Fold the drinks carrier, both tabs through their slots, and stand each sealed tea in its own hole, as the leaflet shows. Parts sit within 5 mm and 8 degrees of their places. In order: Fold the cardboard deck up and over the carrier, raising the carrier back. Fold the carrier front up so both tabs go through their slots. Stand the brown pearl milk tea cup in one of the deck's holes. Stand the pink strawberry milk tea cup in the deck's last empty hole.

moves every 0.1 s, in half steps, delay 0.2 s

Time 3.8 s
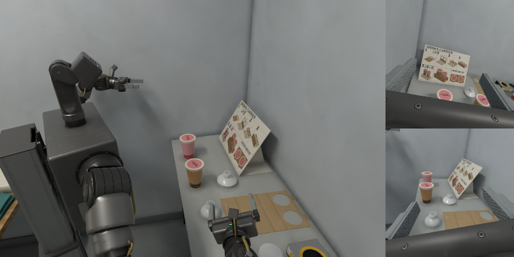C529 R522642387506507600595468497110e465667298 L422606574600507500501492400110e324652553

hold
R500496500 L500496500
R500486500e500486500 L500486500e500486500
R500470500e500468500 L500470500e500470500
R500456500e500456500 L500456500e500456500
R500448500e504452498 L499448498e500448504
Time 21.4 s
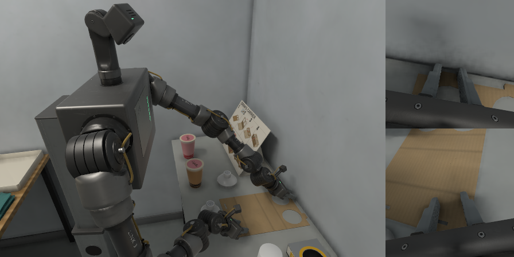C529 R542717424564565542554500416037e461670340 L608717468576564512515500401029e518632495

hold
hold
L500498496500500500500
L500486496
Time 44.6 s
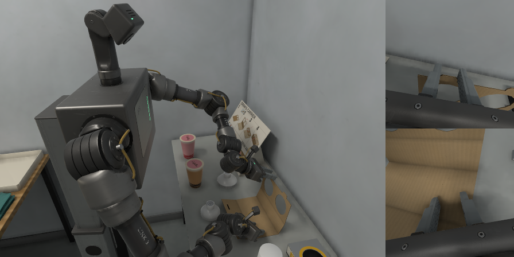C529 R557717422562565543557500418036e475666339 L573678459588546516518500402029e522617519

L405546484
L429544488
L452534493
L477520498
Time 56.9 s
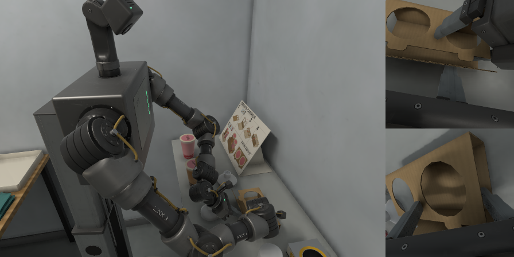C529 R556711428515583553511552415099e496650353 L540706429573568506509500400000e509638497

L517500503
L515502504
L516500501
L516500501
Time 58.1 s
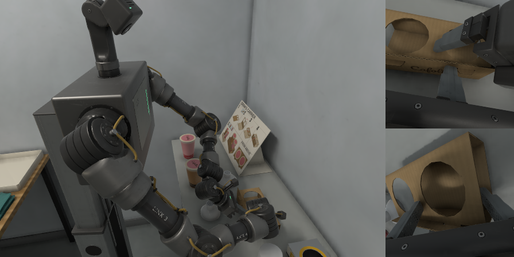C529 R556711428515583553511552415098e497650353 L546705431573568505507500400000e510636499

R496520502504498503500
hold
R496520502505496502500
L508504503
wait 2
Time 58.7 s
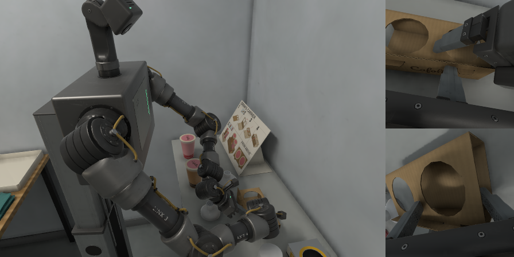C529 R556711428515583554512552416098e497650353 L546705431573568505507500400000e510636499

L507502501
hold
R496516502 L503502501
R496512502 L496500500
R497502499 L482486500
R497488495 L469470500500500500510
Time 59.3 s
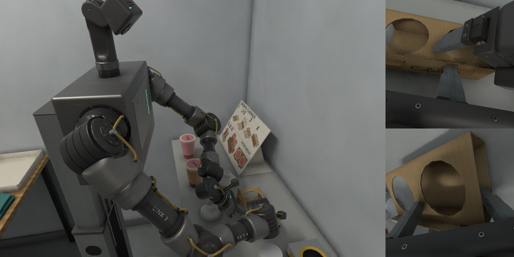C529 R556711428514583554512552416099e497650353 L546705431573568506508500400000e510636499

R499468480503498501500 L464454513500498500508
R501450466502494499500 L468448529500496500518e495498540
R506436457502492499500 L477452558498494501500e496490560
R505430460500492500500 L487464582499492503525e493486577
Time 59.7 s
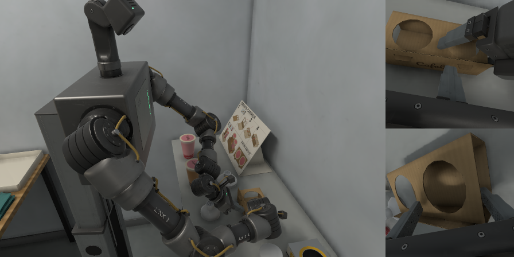C529 R556708427513583555512553416100e497650351 L541699432573568506508500400003e509637502

R500426478499494498500e526468463 L496472600499488503500
R492430497498494492500e527466460 L501476611501488502513
R481444516497492486500e516474465 L503478614501486502500
R468462529497488479503e505488478 L501478615501488502513
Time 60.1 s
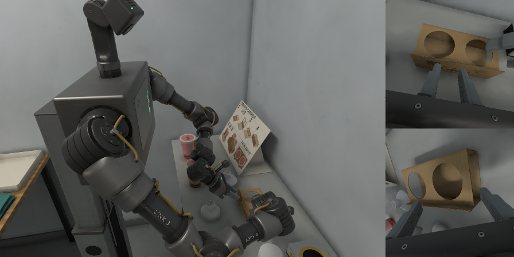C529 R556692419512582555517553417100e502643341 L537690450571569510515499401037e506633522

R461476539496486473500e491506491 L500478614499488503500
R460484545494484470504 L503478614499488503514
R456490546493484468500 L502480613499486503500
R457488548493484468500 L503478614501486502513
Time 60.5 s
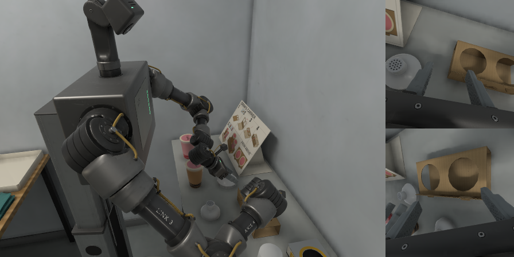C529 R550685425521582554532546417104e501643339 L538685473569571516523499403063e498627543

R456488546495484467500 L500478614501488502500
R458488545495484467503 L500476612499488503514
R457490544493484468500 L500478609498488501500e410482567
R458488545493484468500 L503478606498488501510e400504550
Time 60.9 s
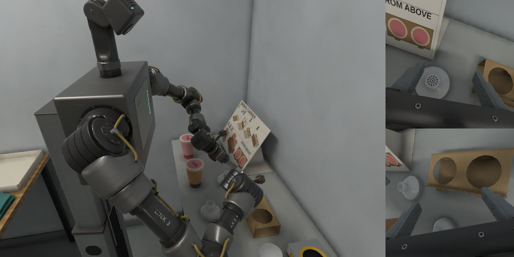C529 R541682435534578553551532420107e496649341 L538681497566572522532500405090e483622560

R463488543496486469500 L506480589500490500500e401534520
R465490537496488473500 L504484572501492502500e401566489
R468490534497488475500 L507486559502494499503e410582462
R469490533497488475500e497500499 L506490548e427578451
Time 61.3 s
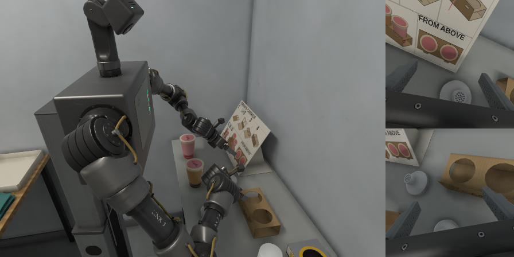C529 R533680444545571554565515425107e490653343 L538677517563573526539499408107e461629565

R474492529496490478500e507498501 L504498536502496499500e453554459
R481492520496492484500 L503502521e479526479
R490494512500496491500 L503504510e496506496
Le501498502
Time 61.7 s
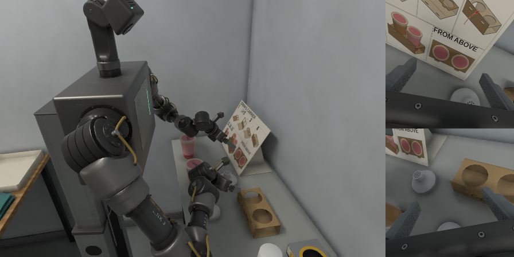C529 R527678450551566555571503430107e490653343 L538674524562573527541499409110e451641557

L503500501
hold
R500500500
hold
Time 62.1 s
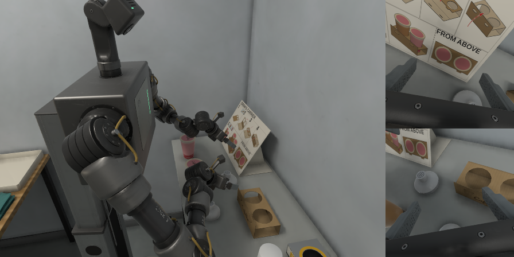C529 R526678451552564556573500431107e492652343 L538675526562573528541500409110e449642556

B498500503
B490500514
B479499532
R495498503499498498500 L492498502 B467499550
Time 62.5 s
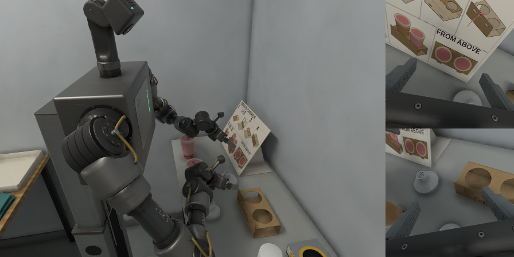C529 R525678452552564556573500432107e491652344 L538675526562573529542500409110e446642556

B459498561
R492496502 L490496503 B454497567
L496496500500498500500 B456497567
B462498556
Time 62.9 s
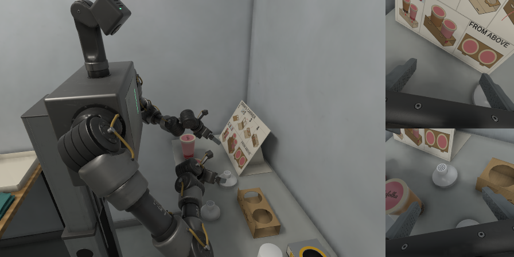C529 R506678466543564563583500444107e488652355 L507675541557573537555500416110e408643556

B470498543
L507504496 B483499525
hold
R506504499 L509502500
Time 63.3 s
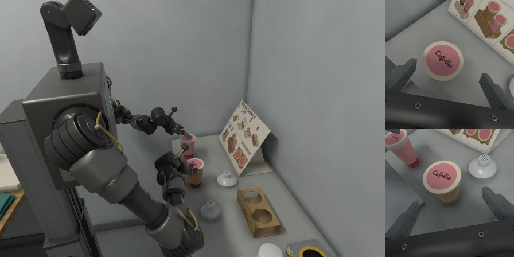C529 R484678476533564569590500457107e484652364 L473674551551573546567500426110e379641554

hold
R502500499
hold
hold
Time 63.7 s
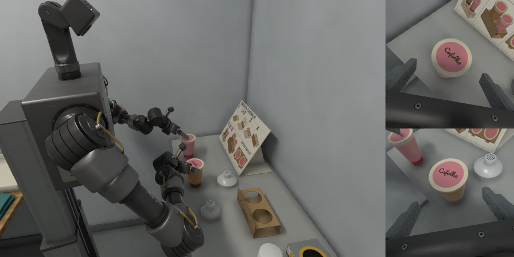C529 R484678477533564569591500457107e484652363 L474675551550573546568500426110e380640555

R500500500500502500500 L500500500
hold
hold
hold
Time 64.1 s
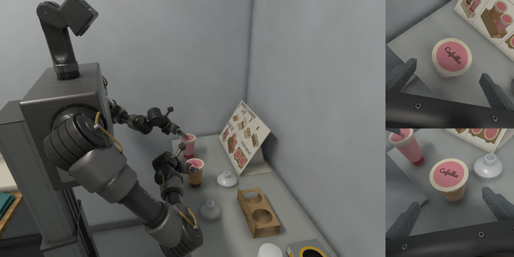C529 R483678476533564569590500457107e484652363 L473675551550573546568500426110e380640555

R501504506
R506512513
R512524525
R519534533
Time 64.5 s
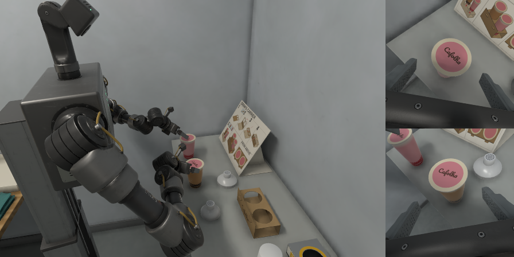C529 R484678477533564569590500457107e484652364 L473675551550573546568500426110e380640555

R520540539
R519542542500502500500
R520542544
R521542543
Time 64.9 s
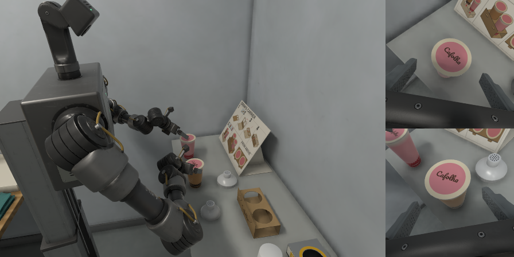C529 R487685483533564569590500457107e483652369 L473675551550573546568500426110e380640555

R520540541
R519538538
R513526527
R509518518
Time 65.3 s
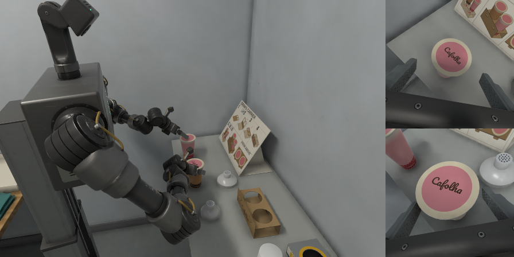C529 R492695494534564569590500456107e482652380 L473675551550573546568500426110e380640555

R504508509
hold
hold
R499500498500502500460
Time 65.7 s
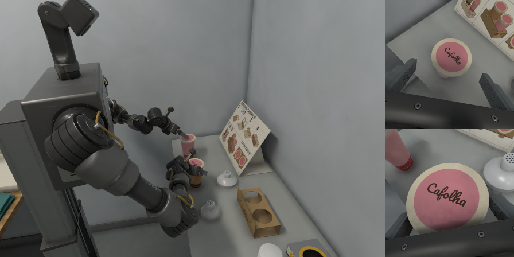C529 R493698497534564569590500456107e481652382 L473675551550573546568500426110e380640555

R499500498500502500460
R500500500500500500460
R500500500500500500460
R500500500500500500460
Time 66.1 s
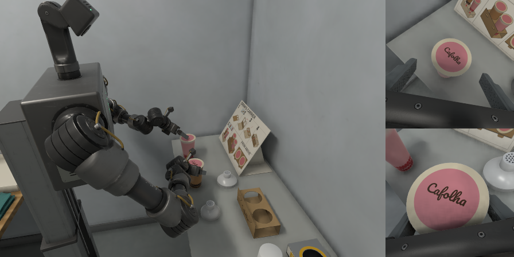C529 R493698497534564569589500455084e481652382 L473675551550573546568500426110e380640555

R500500500500500500490
R500500500500500500490
R500500500500500500490
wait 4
R502488499
R506474495
R520450490502502499500
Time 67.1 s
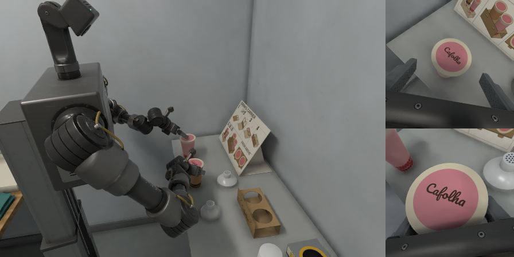C529 R493698497534565568589500455084e481652382 L473675551550573546568500426110e380640555

R532436480502504499500e516492479
R548434470502508499500
R563440460500510500500
R577448453500512500500
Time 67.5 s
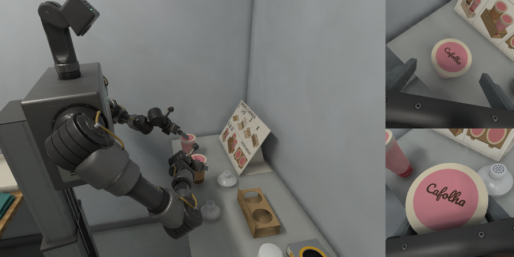C529 R500687493537564567588500453084e484650378 L473675551550573546568500426110e380640555

R588456448500514500500
R589460445502514499500
R589460445502514499500
R590466442500514500500e517488467
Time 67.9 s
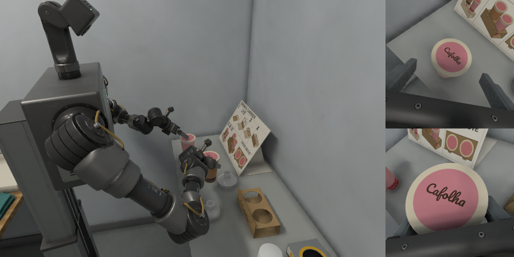C529 R517678483542564564583500445084e490647371 L473675551550573546568500426110e380640555

R591472441500514500500
R591482441500514500500
R594488442502514499500
R593492440501514497500
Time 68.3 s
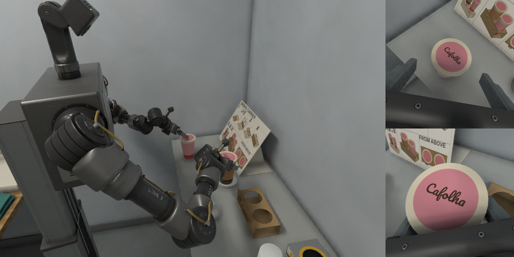C529 R535673471548565559578500437084e494644364 L473675551550573546568500426110e380640555

R591496441499516498500
R575506449500514500500
R561514461500510500500
R536520473
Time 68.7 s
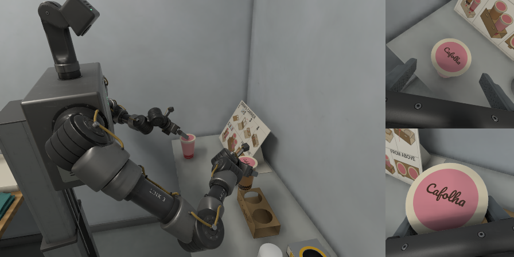C529 R554673460554564554571500429084e498640359 L473675551550573546568500426110e380640555

R514516488
R503508496
hold
R497496499502502499500
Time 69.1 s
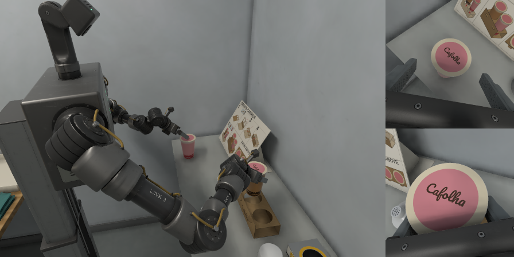C529 R559677456555564553569500428084e498639357 L473675551550573546568500426110e380640555

hold
hold
hold
hold
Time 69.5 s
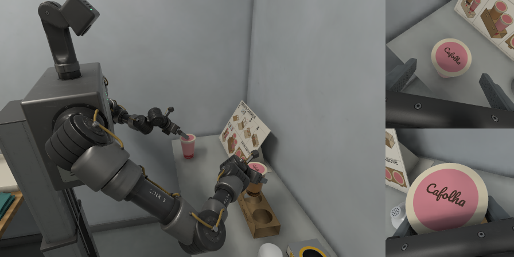C529 R559677456556564553569500427084e498640357 L473675551550573546568500426110e380640555

hold
R497496499
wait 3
R498502501 L505504502
R498510501 L511510504e487560433
R497522499 L519518506499502498500e483604361
R498528496 L519526515e490612322
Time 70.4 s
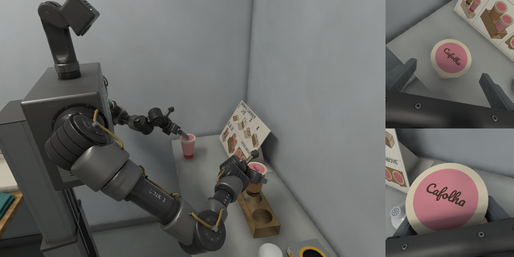C529 R559678457556564553569500427084e498640357 L475676551550573546568500426110e379646549

R498536496 L518534522503500501500e503584331
R499546498e485514510 L520542528e513548378
R498552501e483516511 L526544530e515522437
R496552502e487516511 L528544529501502497500e515508481
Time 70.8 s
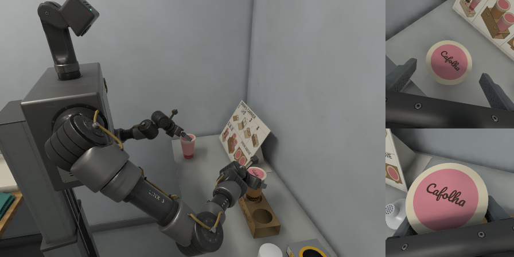C529 R559686456556564553569500427084e495642358 L479682555550574546567500426110e380664517

R498542501 L524534522e512502501
R497528499 L517522512e507498510
R498516496 L509510505e504498509
R498510496 Le502500504
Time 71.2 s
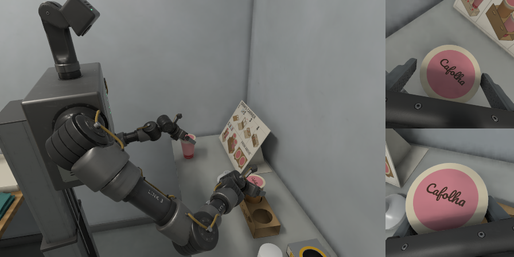C529 R559696457556564553569500427084e493645360 L484690560551573545567500425110e382664515

hold
R498500501
hold
R500500500500500500520 L498498501500500500460
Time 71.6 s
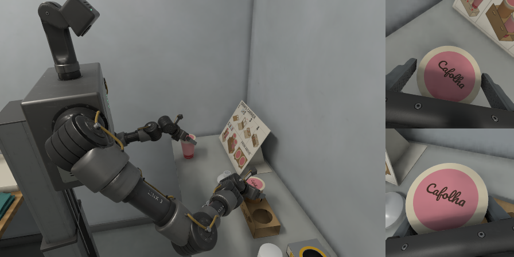C529 R559697456556564553569500427084e493645360 L484690560551573546567500425110e382664516

L500498500500500500460
L500500500500500500460
hold
L500500500500500500460
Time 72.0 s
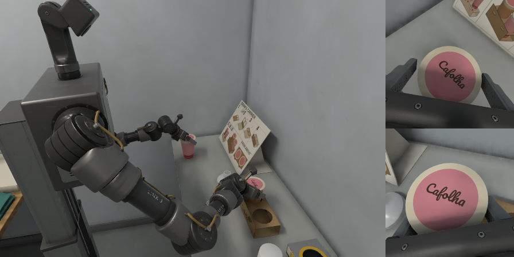C529 R559697456556564553569500427099e493645361 L484690560551573545567500425095e382664516

L500500500500500500490
L500500500498500501490
L498500501498500501490
L500500500500500500500
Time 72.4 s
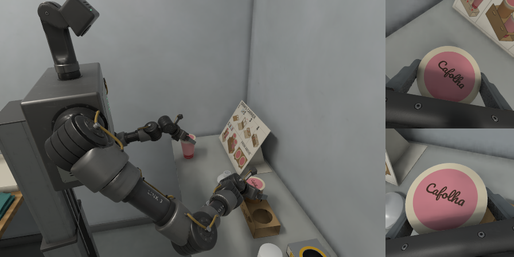C529 R559697456556564553569500427104e493645360 L484690560551573545566500425094e383664516

hold
L500500500
hold
hold
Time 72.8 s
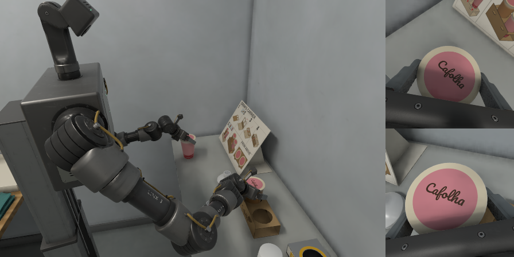C529 R559697456556564553569500427104e493645360 L484690560551573545567500425094e383664516

Le493494517
Le484482548
Le480470572
Le484464580
Le487462578
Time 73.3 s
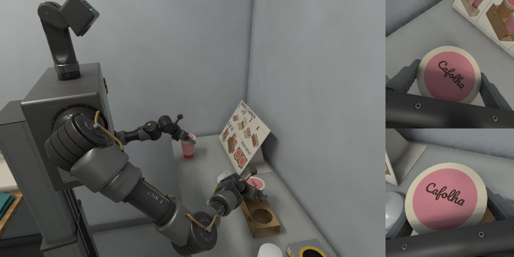C529 R559697456556564553569500427104e493645360 L484690560551573545567500425094e380661524

Le493458577
Le499454574
Le502452572
Le508452570
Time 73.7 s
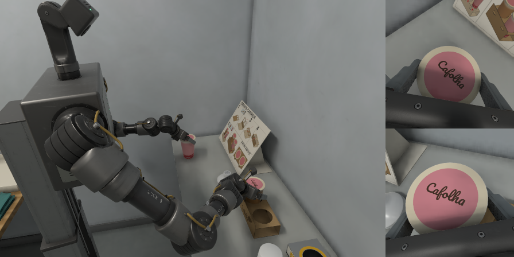C529 R559697456556564553569500427104e493645360 L484690560551573545567500425094e379653540

Le512450565
Le518448563
Le521448556
Le524448553
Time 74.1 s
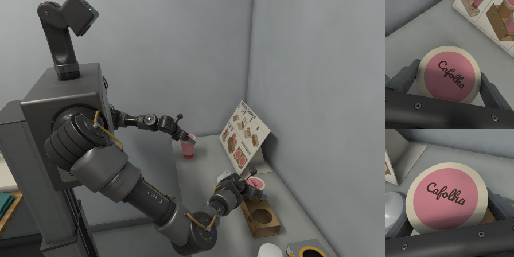C529 R559697456556564553569500427104e493645360 L484690560551573545567500425094e381643553

Le526448548
Le528448544
Le530450539
Le531452536
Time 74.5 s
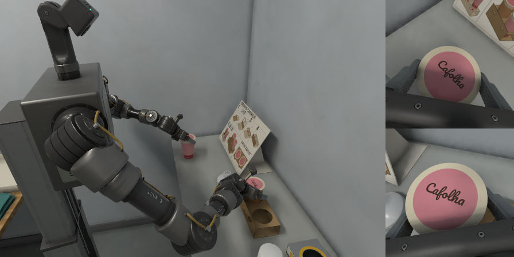C529 R559697456556564553569500427104e493645360 L484690560551573545566500425094e387632563

Le534452532
Le534454528
Le534456523
Le535456521
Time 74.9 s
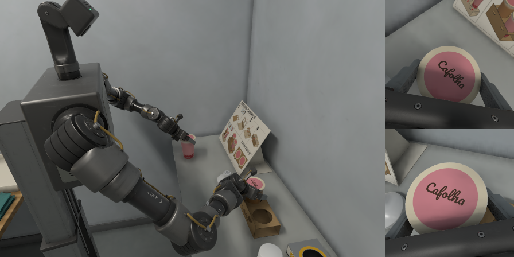C529 R559698456556564553569500427104e493645360 L484690560551573545567500425094e392624569

Le536458518
Le537460515
Le536460514
R496496497 L500494500e530464512
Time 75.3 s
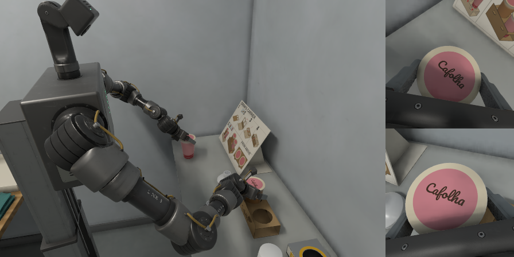C529 R559697456556564553569500427104e493645361 L484690560551573545567500425094e399615573

R492488493 L502482499500502500500e519474506
R483474484 L508464489500504500500
R471454474 L517444471500508500500
R463444465 L527434451502514499500
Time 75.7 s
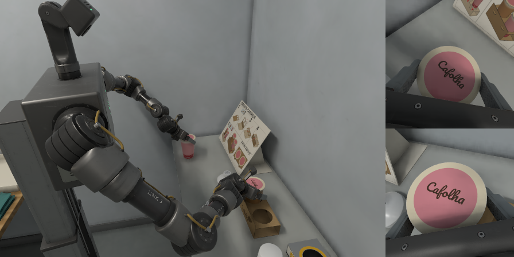C529 R558696455556564553569500427104e493645357 L484689560551574545566500425094e405608575

R460438460 L541436433501518497500
R461444452500504500500 L550448420501522497500
R462454445500510500500 L557458412499526498500
R462470436500518500500 L559464406500528500500
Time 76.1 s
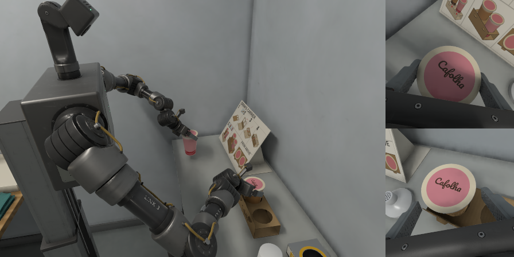C529 R551684448556564553568500427104e491644346 L490677549556573539558500418094e414608573

R461484421500524500500 L559464402500530500500
R459494409500528500500 L559462399501530497500
R458498402500526500500e456502428 L558464400501528497500e575494463
R460500406500524500500 L556464401499528498500
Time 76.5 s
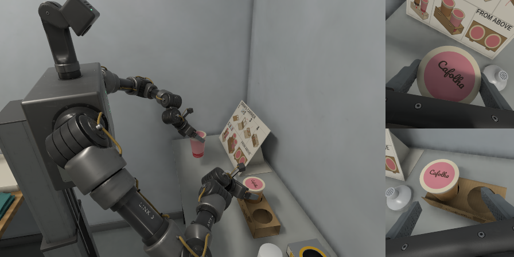C529 R544679436562564546560500420104e487644337 L501671533561574529542500409094e425610568

R465502417500520500500 L555464404500528500500
R471502432500516500500 L555466404500530500500
R481500453500512500500 L554466406500530500500
R489500474 L553466405499530498500
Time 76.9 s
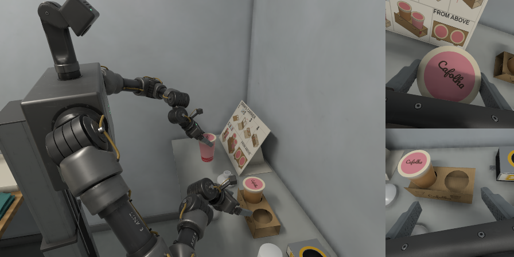C529 R535679416569564534545500411104e478643320 L514664510567573514520500402094e444608557

L553464405499528498500
L553466405499528498500
L555464404499528498500
R499500498 L553468405502530499500
